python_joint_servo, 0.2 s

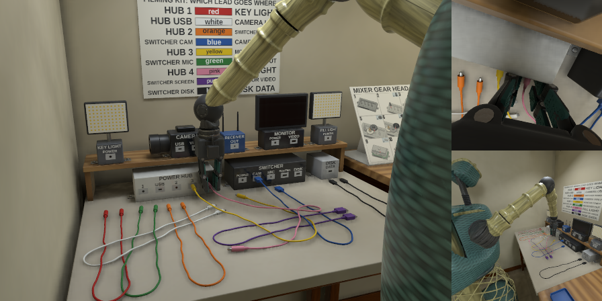R joints 124 12 18 87 -33 -44 49, 842 -186 45, 0 0 -100, -39 -92 0, 24. Torso joints 596. Base. Camera 21 451 431, 73 -63 -26, -65 -76 -1
arm.servo_j([2.164, 0.212, 0.321, 1.519, -0.569, -0.771, 0.848])
arm.gripper.move(0.024)
torso.move(0.596)
base.move(0.000, 0.000, 0.000)

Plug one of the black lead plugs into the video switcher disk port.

arm.servo_j([2.174, 0.210, 0.321, 1.526, -0.567, -0.771, 0.850])
